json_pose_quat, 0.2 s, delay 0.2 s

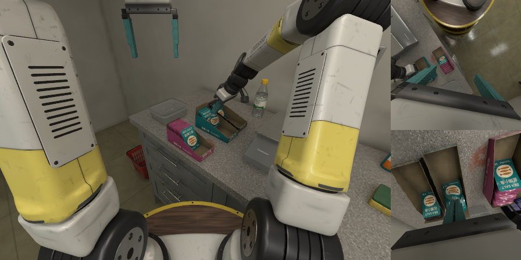R 676 -111 118, 35 35 -87, -70 71 0, 2. L 502 104 406, 0 0 -100, 0 100 0, 110. Camera -48 -2 509, 82 -2 -57, -2 -100 0
{"right": {"position": [0.676, -0.111, 0.118], "rotation": [0.237, -0.367, 0.894, 0.098], "gripper": 0.002}, "left": {"position": [0.502, 0.104, 0.406], "rotation": [0.001, 0.000, -1.000, 0.000], "gripper": 0.110}}

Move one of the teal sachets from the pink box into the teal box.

{"right": {"position": [0.689, -0.098, 0.089], "rotation": [0.237, -0.367, 0.894, 0.099], "gripper": 0.042}, "left": {"position": [0.503, 0.104, 0.406]}}
